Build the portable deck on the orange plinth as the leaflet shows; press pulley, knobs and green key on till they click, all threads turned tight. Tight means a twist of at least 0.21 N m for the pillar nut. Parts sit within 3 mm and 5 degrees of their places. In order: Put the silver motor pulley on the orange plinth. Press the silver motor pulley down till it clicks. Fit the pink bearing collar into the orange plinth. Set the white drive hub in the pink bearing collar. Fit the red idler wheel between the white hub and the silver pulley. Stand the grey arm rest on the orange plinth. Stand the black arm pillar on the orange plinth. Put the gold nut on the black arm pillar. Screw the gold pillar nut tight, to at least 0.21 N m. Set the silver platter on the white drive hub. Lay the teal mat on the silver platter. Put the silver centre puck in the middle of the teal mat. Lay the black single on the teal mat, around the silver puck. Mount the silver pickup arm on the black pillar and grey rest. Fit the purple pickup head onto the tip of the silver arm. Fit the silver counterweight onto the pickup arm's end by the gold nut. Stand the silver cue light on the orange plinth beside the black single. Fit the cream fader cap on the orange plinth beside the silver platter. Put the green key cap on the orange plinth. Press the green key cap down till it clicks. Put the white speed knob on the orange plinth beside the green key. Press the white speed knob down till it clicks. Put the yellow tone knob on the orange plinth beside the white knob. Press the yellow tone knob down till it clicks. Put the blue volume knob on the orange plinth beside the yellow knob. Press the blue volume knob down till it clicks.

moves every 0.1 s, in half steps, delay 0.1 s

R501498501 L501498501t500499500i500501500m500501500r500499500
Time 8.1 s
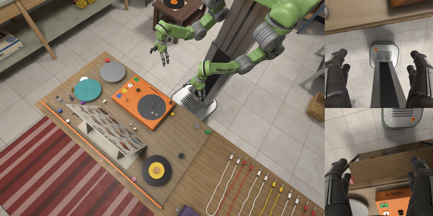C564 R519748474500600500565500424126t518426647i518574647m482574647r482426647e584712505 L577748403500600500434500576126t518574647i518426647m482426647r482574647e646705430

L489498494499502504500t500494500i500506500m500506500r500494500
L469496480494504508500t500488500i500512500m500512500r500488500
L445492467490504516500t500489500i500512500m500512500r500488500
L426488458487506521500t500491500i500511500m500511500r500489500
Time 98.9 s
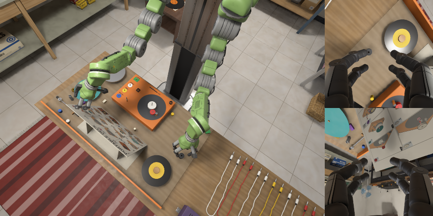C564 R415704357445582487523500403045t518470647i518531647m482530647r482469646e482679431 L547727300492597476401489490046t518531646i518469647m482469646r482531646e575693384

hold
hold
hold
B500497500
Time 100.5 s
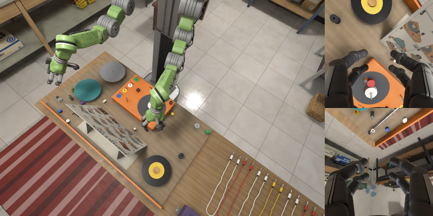C564 R374704392445582486523499403045t518470647i518531647m482530647r482469646e444679463 L506726334492597476401490491046t518531646i518469647m482469646r482531646e536693417

B499484500
hold
hold
hold
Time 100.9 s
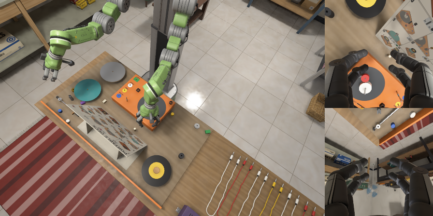C564 R369704396445582486523499403045t518470647i518531647m482530647r482469646e437679469 L501726338492597476401490491046t518531646i518469647m482469646r482531646e530693422

hold
hold
hold
hold
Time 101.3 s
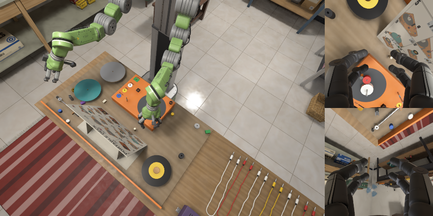C564 R370704395445582487523500403045t518470647i518531647m482530647r482469646e437679469 L502727338492597476401489491046t518531646i518469647m482469646r482531646e530693422

hold
hold
hold
hold
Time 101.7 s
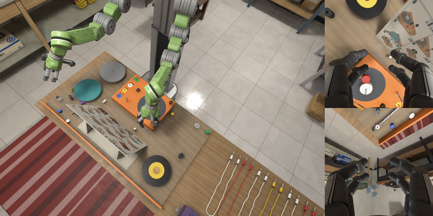C564 R370704395445582487523500403045t518470647i518531647m482530647r482469646e437679469 L502727338492597476401490491046t518531646i518469647m482469646r482531646e530693422

R500508506e497506497 L500506503e497508497
R497522506e497520497 L499520504e497522497
R497540506e499536499 L497538506e497538497
R500550503e499544499 L499550504e499546499
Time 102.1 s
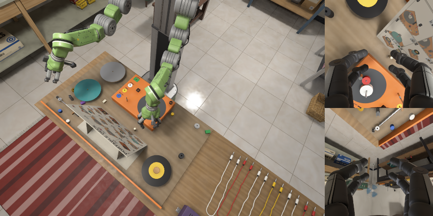C564 R370707395445582487523500403045t518470647i518531647m482530647r482469646e437682469 L502730338492597476401489491046t518531646i518469647m482469646r482531646e530695422

R501554501e500548500 L500554503e499548499
R501552501e499546499 L501550501e499548499
R501546504e499544499 L500544503e499546496
R501544504e499544499 L501542504e499546496
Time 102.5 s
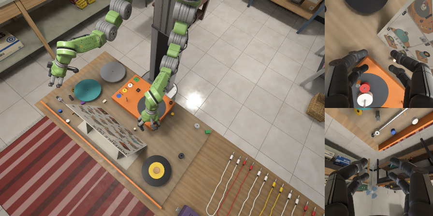C564 R370718395444582487523500403045t518470647i518531647m482530647r482469646e438691469 L502741338492597476401490491046t518531646i518469647m482469646r482531646e530705422

R500542506e497544497 L501542504e497544497
R500538506e497540497 L500538503e499542496
R500524503e496530496 L500524503e497532494
R500508503
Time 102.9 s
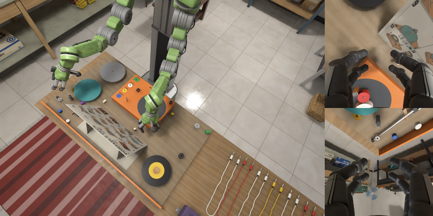C564 R370727395445582487523500403045t518470647i518531647m482530647r482469646e437702469 L502750338492597476401489491046t518531646i518469647m482469646r482531646e530716422

L500498503
hold
hold
hold
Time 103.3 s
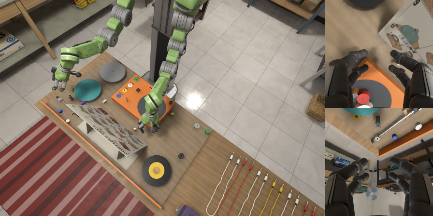C564 R370727395445582487523500403045t518470647i518531647m482530647r482469646e437703469 L502750338492597476401489491046t518531646i518469647m482469646r482531646e530716422

R500520503t500505500i500495500m500495500r500504501
R500542503i500490500r500509501
R501564504t500506500i500495500m500495500r500510500
R501572504t500506500i500494500m500495500r500506500
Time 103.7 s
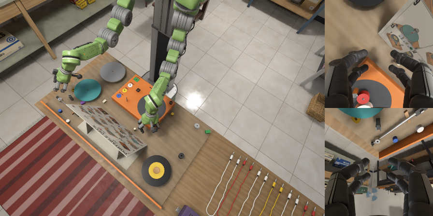C564 R370732395445582487523500403035t518474647i518525647m482526647r482474647e438705469 L502750338492597476401489491046t518531646i518469647m482469646r482531646e530716422

R501574504t500502499i500498499m500498499r500502499
R501568501t500506498i500489497m500490497r500509497
R501558501t500502500i500498500m500498500r500501500
R501546504t500505499i500494498m500494498r500507498
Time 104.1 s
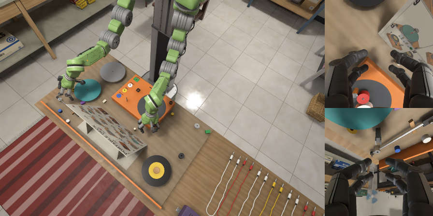C564 R370747395445582487523500403023t518479646i518519645m482520645r482482645e439710471 L502750338492597476401489491046t518531646i518469647m482469646r482531646e530716422

R501526504t500510497i500487495m500486496r500514495
Rt500499501i500502501m500501501r500498501
hold
hold
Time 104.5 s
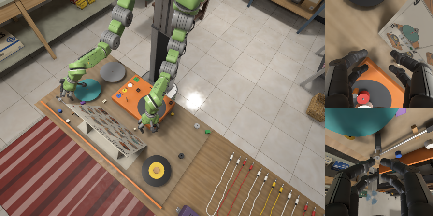C564 R370752395445582487523500403013t518484645i518513644m482514644r482487644e439712472 L502750338492597476401489491046t518531646i518469647m482469646r482531646e530716422

R501518504501496501500r500495501
R501538504501492501500t500499500
R501552504500492500500i500501500
R500546503
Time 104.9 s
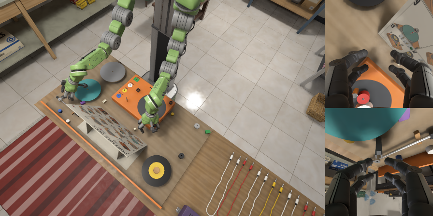C564 R371757395445582486526501403024t518480647i518520647m482520646r482480646e440714473 L502750338492597476401489491046t518531646i518469647m482469646r482531646e530716422

R500540503
R500528503
R501514504
hold
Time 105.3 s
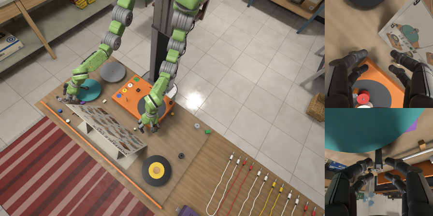C564 R370765395445582485527500404025t518479647i518520647m482520646r482480646e440716474 L502750338492597476401489491046t518531646i518469647m482469646r482531646e530716422

hold
hold
R500498503t500505500i500495500m500495500r500505500
R499498501
Rt500505500i500495500m500495500
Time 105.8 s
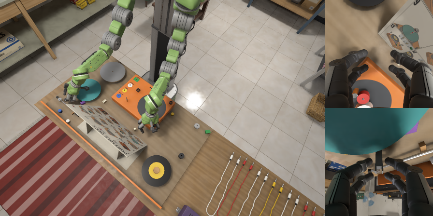C564 R371765395445582485527500404023t518480647i518520647m482519647r482480646e440716474 L502750338492597476401489491046t518531646i518469647m482469646r482531646e530716422

Rt500505500i500495500m500495500r500505500
Rt500503499i500496499m500496499r500504499
Rt500509496i500487495m500487495r500513495
Rt500515493i500479490m500480490r500521490
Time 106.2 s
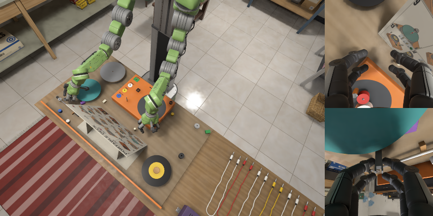C564 R370765395445582485527500404012t518486647i518514647m482513646r482486646e440716474 L502750338492597476401489491046t518531646i518469647m482469646r482531646e530716422

Rt500516493i500477489m500479490r500521490
R500488503m500485492r500515492
R500470503m500486493r500514493
R514454506500498500500t500513494i500480491m500488494r500512494
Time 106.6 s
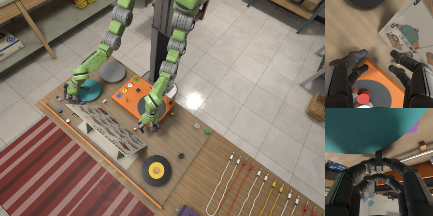C564 R370765395445582485527500404008t518488646i518513646m482505643r482495643e440716474 L502750338492597476401489491046t518531646i518469647m482469646r482531646e530716422

R537450508500494500500t500513495i500481492m500489495r500511495
R566458513501488499500t500512495i500482492r500510495 L513498501
R592472516501484499500m500490495 L534498500499500499500
R607482517501484499500t500511495i500484493m500491496r500509496 L559498497500500497500
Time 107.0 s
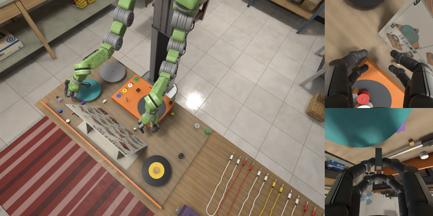C564 R377756396446582482531500405008t518488646i518513646m482506643r482494643e443719476 L502750337492597476401490491046t518531646i518469647m482469646r482531646e530716422

R613484517501484499500t500510496i500485494m500492497r500507497 L579498494499500496500
R615484516503482497500t500509496i500486494m500493497r500506497 L591496491499498496500
R616486517503482497500i500487495m500494498r500506498 L599498491499498496500
R616486517501482499500t500508497r500505498 L603498490499500493500
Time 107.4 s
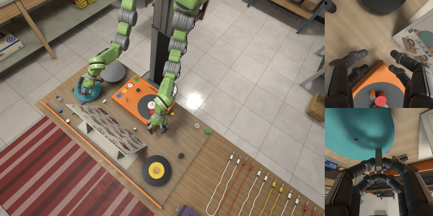C564 R400752399449583476543500410009t518488646i518513646m482506644r482494643e454727483 L517750336494597475401492490046t518531646i518469647m482469646r482531646e536717422

R615486518501482499500i500488495m500495498 L603498490499500493500
R615486518501482499500r500505498 L595498493499498493500
R613486517501482499500t500507497i500489496m500496498r500504498 L583498493
R615486516500482500500i500490496m500497498r500503498 L568498494499500496500
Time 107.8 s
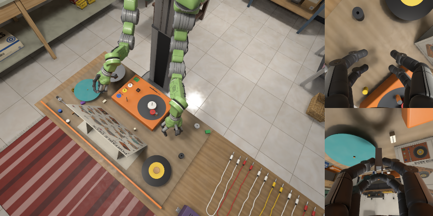C564 R423749402453583470554500416009t518488646i518513646m482506644r482494644e463731490 L538750333498597475401495490046t518531646i518469647m482469646r482531646e544716422

R615486516500482500500t500506498i500491497m500498499r500502499 L558498496499500496500
R615488518500482500500 L538498499
R615486518500482500500t500507497i500490496m500497499r500503499 L518496501
R613486517500482500500 L503496503
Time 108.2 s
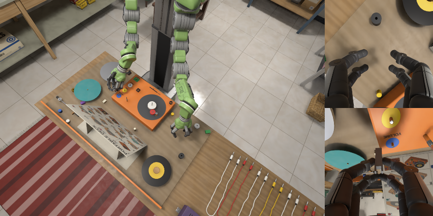C564 R447747404457583464564500423010t518487647i518513646m482506644r482493644e471733494 L551750332500597474401497490046t518531646i518469647m482469646r482531646e548716421

R610486517500484500500
R602488517500484500500t500506497
R591490514499486501500
R574498511499490501500
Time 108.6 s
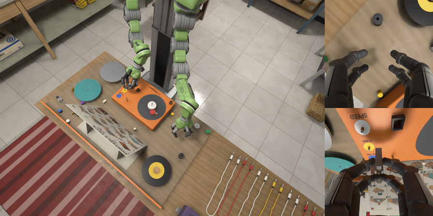C564 R469744407461582459573500432009t518488646i518513646m482506644r482493644e478733497 L551750332500597474401498490046t518531646i518469647m482469646r482531646e548716421

R554512508500494500500t500508497i500488495m500495498r500506498
R533516507t500510496i500486494m500493497r500508497
R513510504i500485494m500492496
R501502504499498499500i500486494
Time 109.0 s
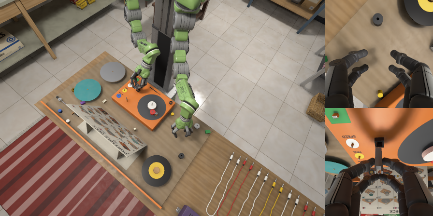C564 R481746408462582457576501435009t518488646i518513646m482506644r482494644e482733499 L551750332500597474401498490046t518531646i518469647m482469646r482531646e548716421

Rm500493497r500506497
Rt500509496
Rt500509497i500487495
R500500503m500494498r500505498
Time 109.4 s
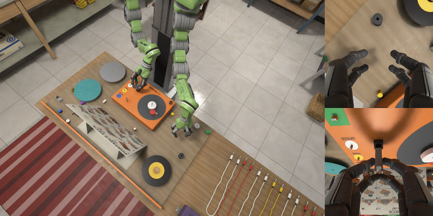C564 R482746408463582456577500436009t518488646i518513646m482506644r482494644e482733499 L551750332500597474401498490046t518531646i518469647m482469646r482531646e548716421

R500506503500498500500i500488495
R500508503t500508497m500495498r500504498
R500510503t500507497i500490496m500497498r500503498
R500510503t500506498i500492497m500498499r500501499
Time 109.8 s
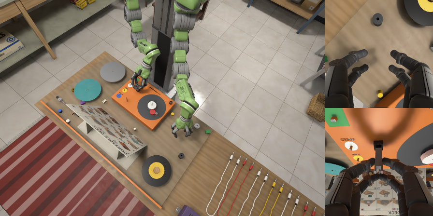C564 R482747408464582456577500437009t518488646i518513646m482506644r482494644e482734500 L551750332500597474401498490046t518531646i518469647m482469646r482531646e548716421

R500510503t500505498m500499500r500501500
R500508503i500492497
R500508503m500499499
R500510503i500493497m500499499
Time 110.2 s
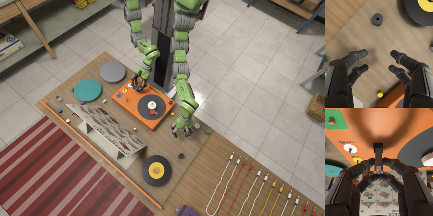C564 R482749408464582456577500437010t518487647i518513646m482507644r482493644e482735500 L551750332500597474401498490046t518531646i518469647m482469646r482531646e548716421

R499510504t500505498i500493498r500501500
R499508504
hold
R500500503r500501499
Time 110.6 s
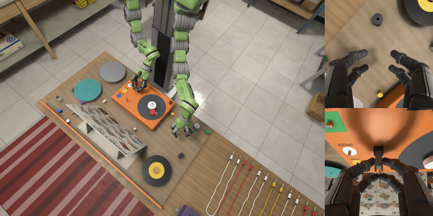C564 R482751409464582456577500437010t518487647i518513646m482507644r482493645e481735501 L551750332500597474401498490046t518531646i518469647m482469646r482531646e548716421

hold
Rt500504498i500493497m500499500r500500499
Rt500502499i500496499m500499500
Rt500501500i500499500m500500501r500500501
Rt500499500i500501500m500501500r500500501
Rt500499500i500502500m500502500r500499501
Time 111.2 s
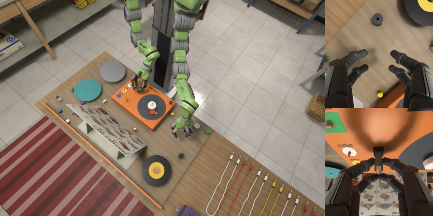C564 R482752408464582456577500437011t518487647i518514647m482507644r482492644e481736501 L551750332500597474401498490046t518531646i518469647m482469646r482531646e548716421

Rt500498500i500502500m500503500r500498500
Rt500497500i500503500m500504500r500497500
Rt500495500i500504500m500507501r500492501
Rm500508501r500492501
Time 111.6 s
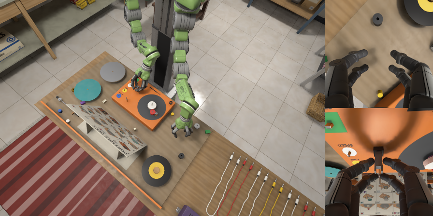C564 R482752408464582456577500437017t518484647i518516647m482510645r482490645e481736501 L551750332500597474401498490046t518531646i518469647m482469646r482531646e548716421

Rm500507502r500493501
Rr500495501
Rm500503501
hold
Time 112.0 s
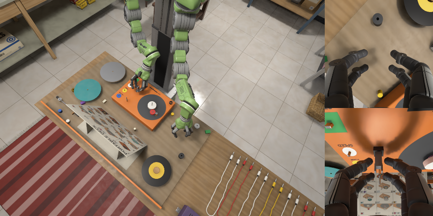C564 R482752409464582456577500437023t518480647i518519647m482518646r482481647e481736501 L551750332500597474401498490046t518531646i518469647m482469646r482531646e548716421

hold
R500480503 L503502483496502499500m500501500
R500460503 L504508462493502499500
R496442501500498500500 L507514442490504499500
R486434500501498499500 L508518432490504499500
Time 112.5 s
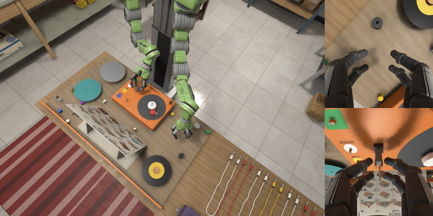C564 R482748409464582455577500437023t518480647i518519647m482519647r482481647e482734500 L551751328501596472400498491046t518531646i518469647m482469646r482531646e548715419

R452436497501494496500 L508520424487506499500
R419446493503492494500 L510520422484506499500
R397458493503490494500 L510518428483506497500
R391462493501490493500 L507514436486504497500
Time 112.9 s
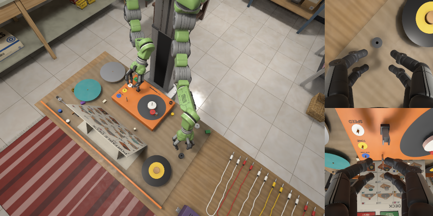C564 R473736407467583455580499440023t518480647i518519647m482519647r482481647e479730496 L553756312500594466400499495046t518531646i518469647m482470646r482531646e549712410

R391466493501490493500 L507510448487504499500
R393464492500490494500 L506508458490502499500
R395466492500490494500 L504504479
R400468493500490494500 L501498493
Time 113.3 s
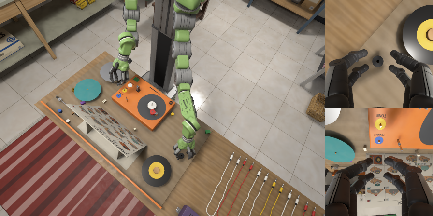C564 R451729405475585454584495446023t518480647i518519647m482519647r482481647e468727492 L555759300501591459400500497046t518531646i518469647m482470646r482531646e550707403

R409470494501490496500 L500498503
R419472496501492496500
R435478497500494497500
R449482497500496497500
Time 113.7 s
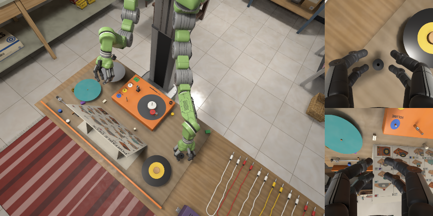C564 R432723403482587453588492452023t518480647i518519647m482519647r482481647e458722487 L555759299501591458400500497046t518531646i518469647m482470646r482531646e550707403

R472490500499498499500
R490494501
hold
hold
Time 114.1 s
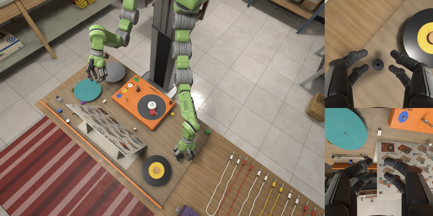C564 R425721402484587453588491454023t518480647i518519647m482519647r482481647e454719486 L555759299501591458400500497046t518531646i518469647m482470646r482531646e550707403

L500514503
L500532503497502500500
L501544504
L501542504
